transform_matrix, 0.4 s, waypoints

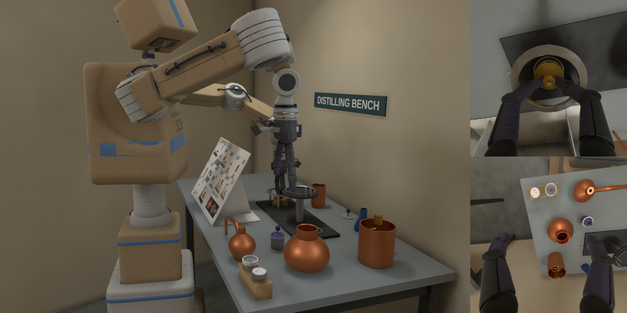R 362 -246 285, 0 0 -100, 0 100 0, 126, tips 0 -74 146, 0 74 147. L 503 299 64, 0 0 -100, 0 -100 0, 16, tips 0 18 146, 0 -15 146. Base. Camera 115 -1105 525, 14 97 -21, 99 -14 -1
right matrix: -1.000 0.001 -0.002 0.362 0.001 1.000 0.001 -0.246 0.002 0.001 -1.000 0.285; gripper: 0.126; thumb: 0.000 -0.074 0.146; index: 0.000 0.074 0.147
left matrix: 1.000 0.004 0.002 0.503 0.004 -1.000 -0.001 0.299 0.002 0.001 -1.000 0.064; gripper: 0.016; thumb: 0.000 0.018 0.146; index: 0.000 -0.015 0.146
base: 0.000 0.000 0.000

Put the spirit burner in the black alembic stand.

right matrix: -1.000 0.001 -0.001 0.362 0.001 1.000 0.001 -0.246 0.001 0.001 -1.000 0.285
left matrix: 1.000 0.004 0.003 0.503 0.004 -1.000 -0.001 0.298 0.003 0.001 -1.000 0.054; gripper: 0.001; thumb: 0.000 0.008 0.143; index: 0.000 -0.002 0.141
base: 0.000 0.000 -0.001
